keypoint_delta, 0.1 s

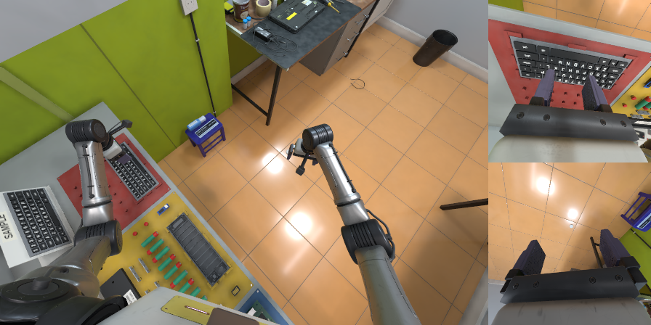R 239 713 300, 0 100 0, -97 0 26, 94. L -478 670 294, 0 100 1, 70 1 -72, 49. Camera 772, 0 93 36, 100 0 0

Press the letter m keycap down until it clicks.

R500500500 L508484497525500473476500524
